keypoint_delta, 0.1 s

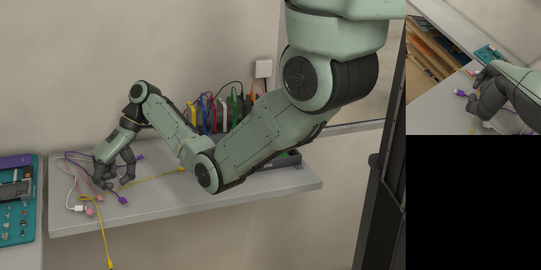R -242 727 1065, 6 99 -10, -85 0 -52, 6, tips 22 38 129, 24 74 130, 8 53 89, -14 48 79. Camera 1612, 0 47 88, 100 1 0

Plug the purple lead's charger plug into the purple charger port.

R500500500504500502496500497t500499500i500500500m500500500r500500499
